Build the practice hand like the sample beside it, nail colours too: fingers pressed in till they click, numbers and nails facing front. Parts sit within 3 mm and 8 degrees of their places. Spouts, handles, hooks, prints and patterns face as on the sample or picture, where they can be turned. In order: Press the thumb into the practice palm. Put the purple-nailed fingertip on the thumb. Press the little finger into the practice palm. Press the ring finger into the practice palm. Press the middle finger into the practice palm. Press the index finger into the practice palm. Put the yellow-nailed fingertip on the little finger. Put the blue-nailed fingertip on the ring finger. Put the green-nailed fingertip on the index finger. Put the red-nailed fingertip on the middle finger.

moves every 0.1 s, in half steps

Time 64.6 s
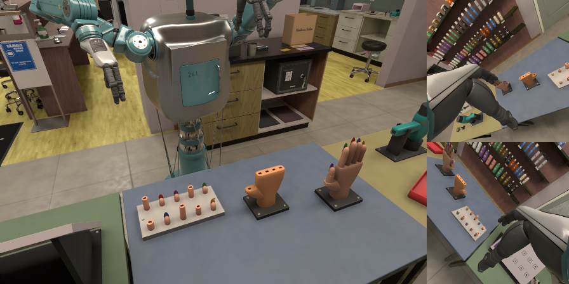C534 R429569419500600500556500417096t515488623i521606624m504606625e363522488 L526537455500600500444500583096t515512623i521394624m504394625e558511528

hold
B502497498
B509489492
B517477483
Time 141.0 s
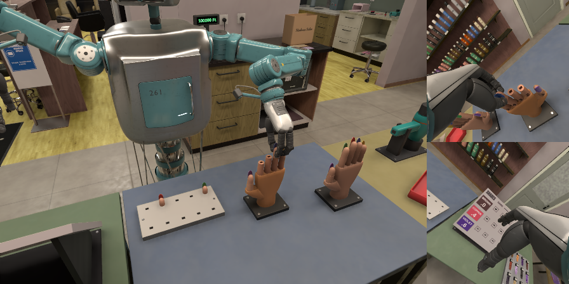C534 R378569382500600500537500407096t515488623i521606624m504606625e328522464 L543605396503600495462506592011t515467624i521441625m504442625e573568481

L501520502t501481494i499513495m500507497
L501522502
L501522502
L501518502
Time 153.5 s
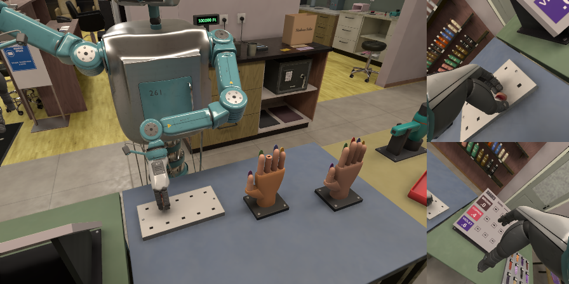C534 R378569382500600500537500407096t515488623i521606624m504606625e328522464 L458649391500600500463500593028t515475624i522432626m504432625e514594447

Li500506500
Lt500495500i500506500m500504500
Lt500496500i500506500m500504501
Lt500496500i500506500m500504501
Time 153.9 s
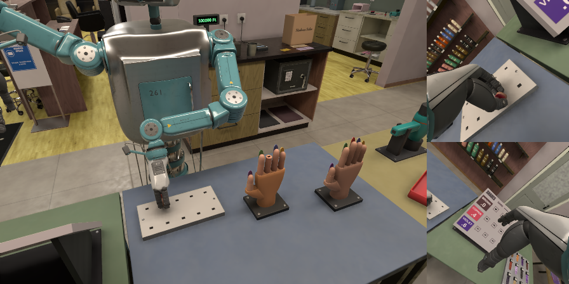C534 R378569382500600500537500407096t515488623i521606624m504606625e328522464 L458649391500600500463500593016t515469625i522440626m505437625e515594447

Lt500501500m500505500
Li499501499m500506499
Lm500506499
Lm500505500
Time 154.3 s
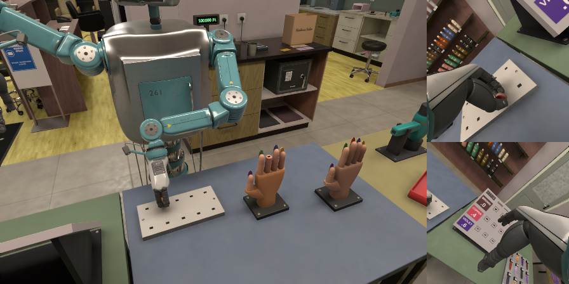C534 R378569382500600500537500407096t515488623i521606624m504606625e328522464 L458649391500600500463500593014t515471625i521442626m505443625e515594447

Lt501495499i500503500m500499500
Lt501492498i500504499m500499499
L500498500t500493498
L500486500t500494499m500502499
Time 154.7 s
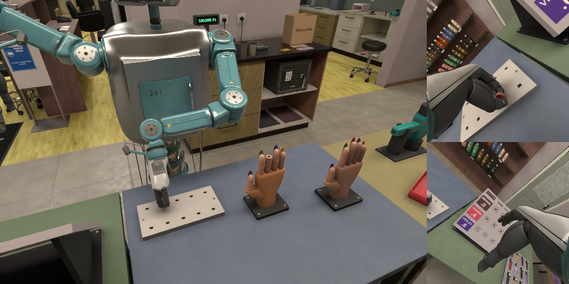C534 R378569382500600500537500407096t515488623i521606624m504606625e328522464 L458649391500600500463500593012t515469624i521442626m504442625e515594447

L503468501t500495499i500504499
L516448500
L534434500
L557428500
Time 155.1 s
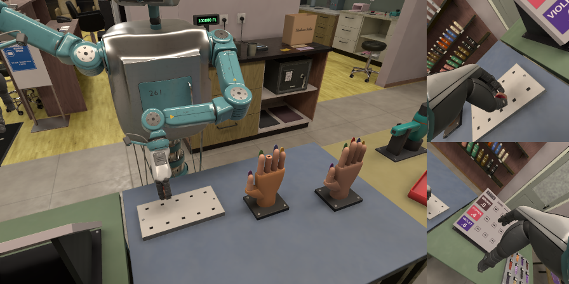C534 R378569382500600500537500407096t515488623i521606624m504606625e328522464 L460641391500600500463500593012t515469624i521442626m504443625e519590446

L574430502e571462504
L583430502i499505499
L585432501t501494499
L588434502t501493498i500505498
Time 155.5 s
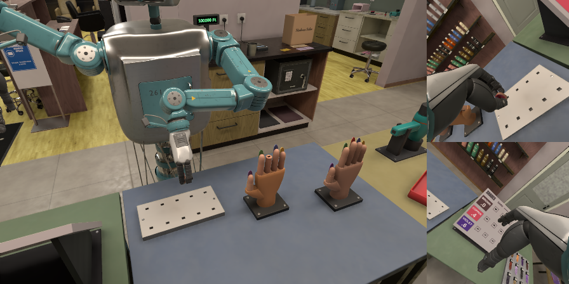C534 R378569382500600500537500407096t515488623i521606624m504606625e328522464 L478624391500600499463501593012t515469624i521442626m504443625e535583448

L588434502i500505498
L585432501e565460526
L585432501502498499500e559458529
L585434501t501494499e557458533
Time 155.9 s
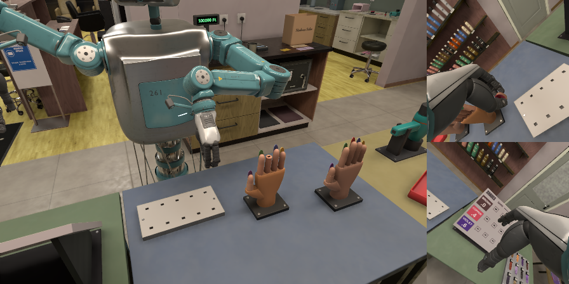C534 R378569382500600500537500407096t515488623i521606624m504606625e328522464 L497609392500600500463500593012t515469624i521442626m504443625e549575454

L585434501e552464536
L585432501t501495499i499504499m500501500e548468538
L587432500e544466538
L588436502
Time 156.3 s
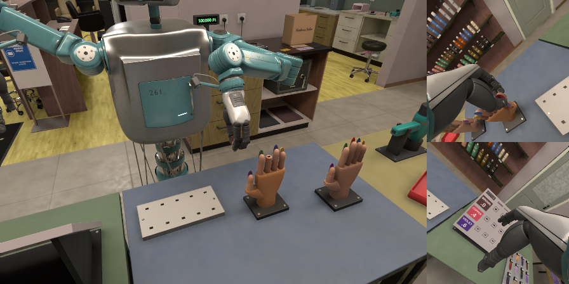C534 R378569382500600500537500407096t515488623i521606624m504606625e328522464 L516595392500600500463500593012t515469624i521442626m504443625e560567462

L588442502
L591464503500498500500
L585494501
L556530501
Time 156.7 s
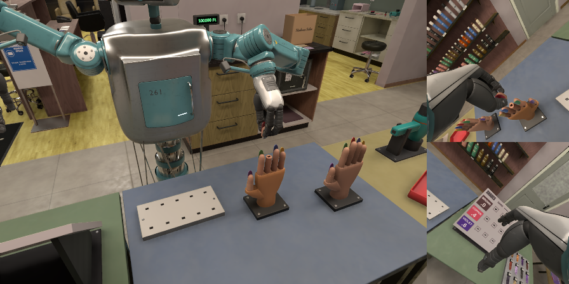C534 R378569382500600500537500407096t515488623i521606624m504606625e328522464 L535587393500600500462500592012t515469624i521442626m504443625e567564471

L523552501
L504550500
L500534500
L500518500
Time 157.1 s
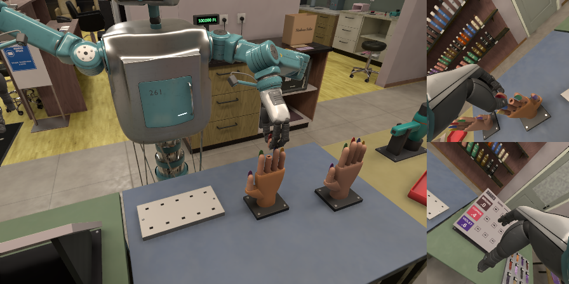C534 R378569382500600500537500407096t515488623i521606624m504606625e328522464 L538596393500600500462500592012t515469624i521442626m504443625e568569474

hold
hold
hold
L499512498
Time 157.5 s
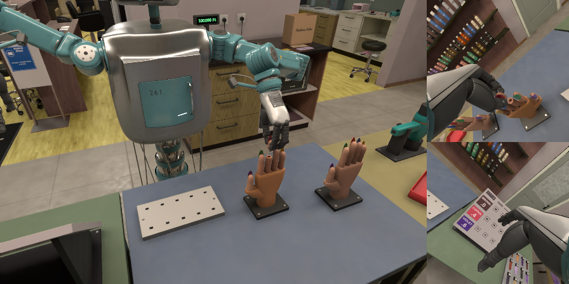C534 R378569382500600500537500407096t515488623i521606624m504606625e328522464 L538597393500600500462500592012t515469624i521442626m504443625e568570474

L499522498
L499522498
L499514498
L500510500e504498503
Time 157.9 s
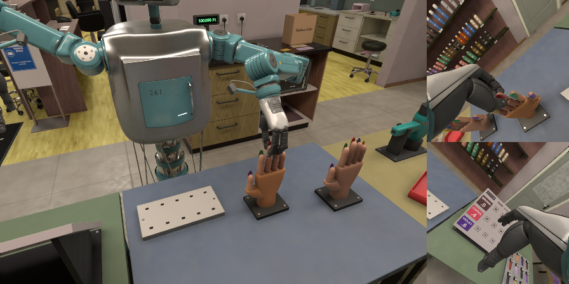C534 R378569382500600500537500407096t515488623i521606624m504606625e328522464 L538601393500600500462500592012t515469624i521442626m504443625e568572474

L500508500
L500506500
L498506501
hold
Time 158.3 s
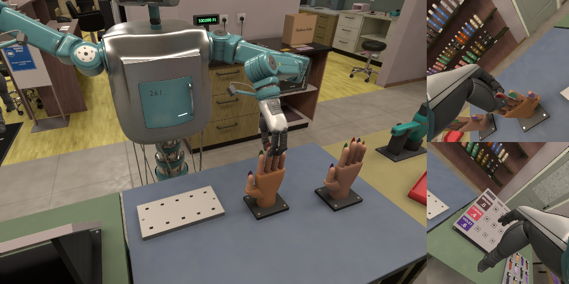C534 R378569382500600500537500407096t515488623i521606624m504606625e328522464 L537602393500600500462500592012t515469624i521442626m504443625e569571475

Lt500495499i500505498
L502504499t500494499i500506498
Lm500502499
Lt501491498i500506498
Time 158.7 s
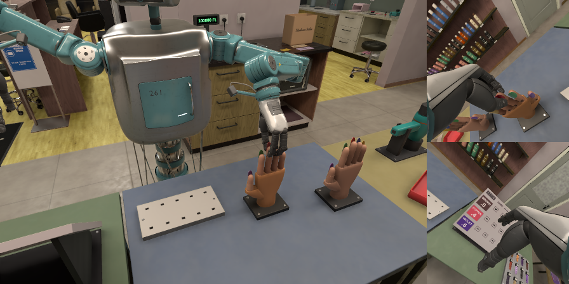C534 R378569382500600500537500407096t515488623i521606624m504606625e328522464 L538602393500600500462500592012t514470625i521443625m504443625e569571475

L501510502t502485495i499510496m500504498
L501518502t502480493i499513494m500505497
L501520502i499514495
L501522502
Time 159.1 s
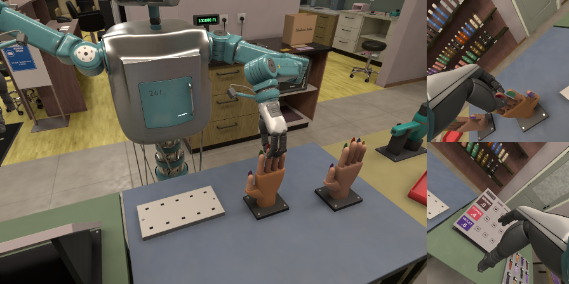C534 R378569382500600500537500407096t515488623i521606624m504606625e328522464 L537604393500600499462501592010t514468624i521443625m504444624e569572475

L503520501
L503518501t503481494i499513494
L503518501
hold
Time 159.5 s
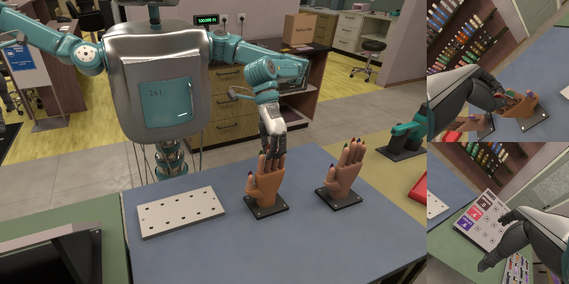C534 R378569382500600500537500407096t515488623i521606624m504606625e328522464 L537605393500600499462501592009t514468624i522445624m504444624e569573475

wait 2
L503508501t501490498i499506498m500502500
L503502501t499500500i500500501m500501500
L502500499t500501500i500499500m500499500
L502498499t500501499i500499499m500498499
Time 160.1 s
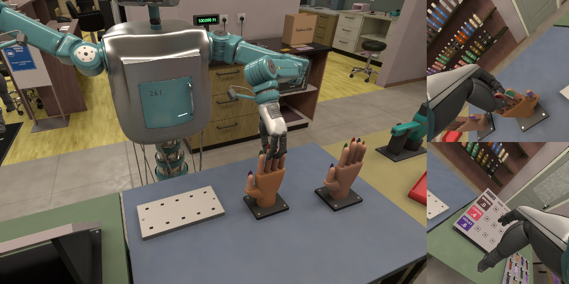C534 R378569382500600500537500407096t515488623i521606624m504606625e328522464 L537605393500600500462500592012t514470624i522443625m504443624e569573475

L503488501t500501499i500498499
L501470502t500502500i500498500m500497500
L500446500t501508500i500489500m500490501
L498428501t501513500i499483500m500485501
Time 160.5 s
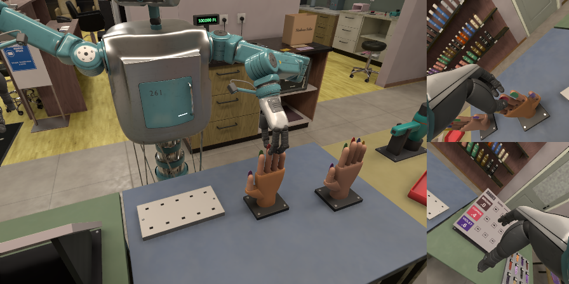C534 R378569382500600500537500407096t515488623i521606624m504606625e328522464 L538599393500600500462500592020t514474624i522439625m504438624e569570474

L500412509t501516500i499481500m500482501
L503410521t500517501i499482501m500481501e504452503
L507442553t500513500i500485500m500484500
L510482584t500507500i500491500
